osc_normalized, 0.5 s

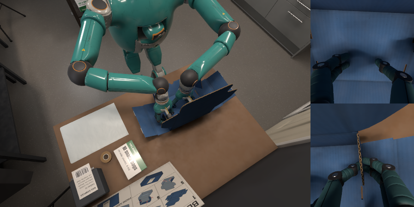R 583 -127 29, 34 0 -94, 0 -100 0, 0, tips 0 -7 145, 12 7 145, -12 8 147. L 533 -4 20, 5 0 -100, -1 -100 -1, 60, tips 0 39 146, 12 -38 147, -12 -38 146. Base. Camera 783 -288 808, -36 18 -92, 42 91 1

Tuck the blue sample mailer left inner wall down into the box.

[0.000, 0.000, 0.000, 0.000, 0.000, 0.000, 1.00, 0.000, -0.001, 0.003, 0.000, 0.000, 0.000, 0.000, 0.006, 0.003, -0.069, 0.202, 0.596, 0.001, -0.015, 0.001, 0.51, 0.000, -0.105, -0.004, 0.000, 0.099, -0.001, 0.000, 0.077, -0.008, 0.000, 0.000, 0.000]
